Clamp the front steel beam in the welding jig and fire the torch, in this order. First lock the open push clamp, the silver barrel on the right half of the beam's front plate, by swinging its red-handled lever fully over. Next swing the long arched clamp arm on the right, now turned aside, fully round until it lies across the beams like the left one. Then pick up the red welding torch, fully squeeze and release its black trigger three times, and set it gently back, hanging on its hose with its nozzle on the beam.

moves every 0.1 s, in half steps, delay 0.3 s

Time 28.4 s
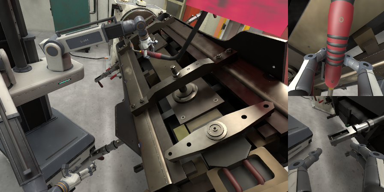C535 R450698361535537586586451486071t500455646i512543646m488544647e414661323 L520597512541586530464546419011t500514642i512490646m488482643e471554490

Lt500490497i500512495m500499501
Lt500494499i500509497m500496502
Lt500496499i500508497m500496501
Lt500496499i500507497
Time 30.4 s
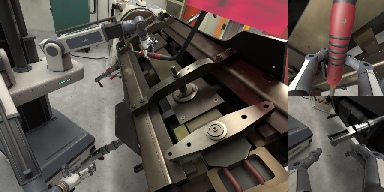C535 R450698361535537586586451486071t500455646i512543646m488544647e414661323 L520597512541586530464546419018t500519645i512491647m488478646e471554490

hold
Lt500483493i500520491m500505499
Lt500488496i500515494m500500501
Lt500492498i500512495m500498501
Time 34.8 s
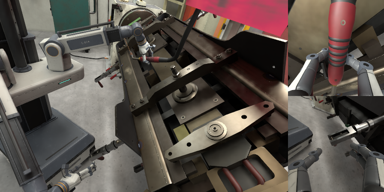C535 R450698361535537586586451486071t500455646i512543646m488544647e414661323 L520605512547584526464545418020t500521646i512493647m488475647e468562492

L498506499
hold
hold
hold
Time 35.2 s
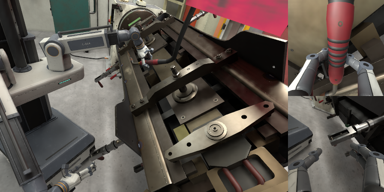C535 R450698361535537586586451486071t500455646i512543646m488544647e414661323 L521612512552582523464545418020t500521646i512493647m488474647e465568493

L497500501i500504499m500502500
Lt500498500i500502500m500501500
Lt500501500i500499500m500499500
Lt500502500i500498500m500498500
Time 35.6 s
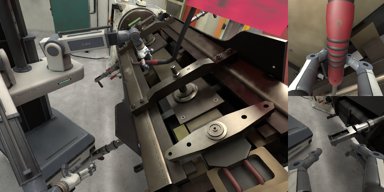C535 R450698361535537586586451486071t500455646i512543646m488544647e414661323 L521612511552582522464545418018t500519646i512493647m488474647e465568493

Lt500504500i500497500m500497500
Lt500504500i500496500m500496500
Lt500509500i500485500m500491500
Lt500516500i500474500m500484500
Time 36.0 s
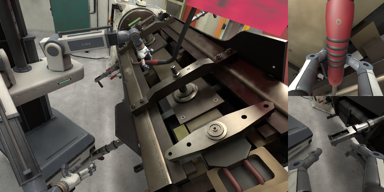C535 R450698361535537586586451486071t500455646i512543646m488544647e414661323 L521613512552582523464545418021t500521646i512492647m488472647e465569493

Lt500520500i500471500m500480500
Lt500514499i500478499m500487499
Li500488499m500496499
Lm500503499
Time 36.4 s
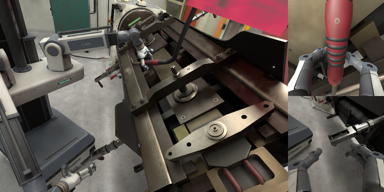C535 R450698361535537586586451486071t500455646i512543646m488544647e414661323 L520613512552582523464545418049t500533646i512474647m488460647e464569493

Lt500502500i500497500m500505500
L495488497
L485476494t500502500i500498500m500501500
L476460490
L470450489t500502500i500498500m500499500
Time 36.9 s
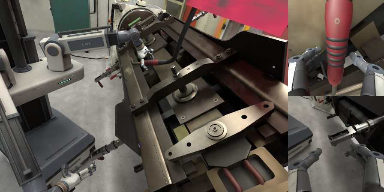C535 R450698361535537586586451486071t500455646i512543646m488544647e414661323 L521613512552582523464545418071t500544645i512457647m488454646e464569493

L468438488t500504500i500496500m500496500
L466430487t500501500i500499500m500498500
L466426487t500507500i500493500m500493500
L471426487t500501500i500498500m500499500
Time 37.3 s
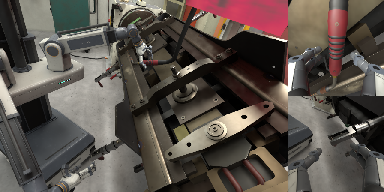C535 R450698361535537586586451486071t500455646i512543646m488544647e414661323 L517606510553582523464545418073t500546645i512455647m488455647e461564491

L476430490t500508500i500491500m500492500
L480438492
L487458495
L494480499
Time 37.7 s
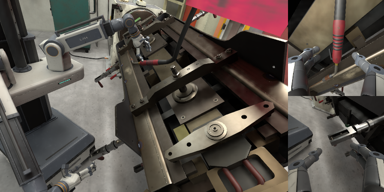C535 R450698361535537586586451486071t500455646i512543646m488544647e414661323 L510592507553582523465545418083t500551645i512450647m488451647e456553489

hold
hold
hold
hold
